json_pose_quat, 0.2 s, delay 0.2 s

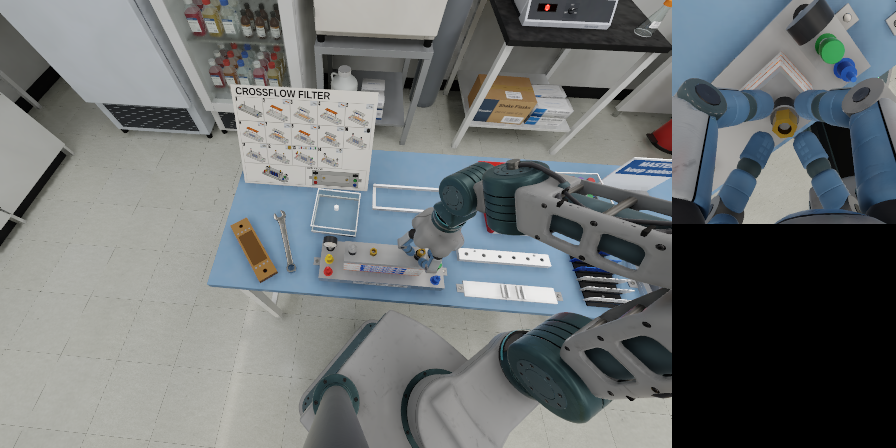R 309 220 138, 0 0 -100, -75 -66 0, 30, tips 0 -24 158, 24 0 157, 0 25 158, -25 0 158. Base. Head 43 62. Camera -13 207 745, 34 32 -89, 69 -73 0
{"arm": {"position": [0.309, 0.220, 0.138], "rotation": [0.001, 0.912, -0.411, -0.002], "gripper": 0.030, "thumb": [0.000, -0.024, 0.158], "index": [0.024, 0.000, 0.157], "middle": [0.000, 0.025, 0.158], "ring": [-0.025, 0.000, 0.158]}, "base": [0.000, 0.000, 0.000], "head": [0.758, 1.087]}

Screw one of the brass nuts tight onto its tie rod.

{"arm": {"rotation": [0.000, 0.911, -0.412, -0.002], "gripper": 0.018, "thumb": [0.000, -0.018, 0.158], "index": [0.017, 0.000, 0.158], "middle": [0.000, 0.018, 0.158], "ring": [-0.018, 0.000, 0.158]}}
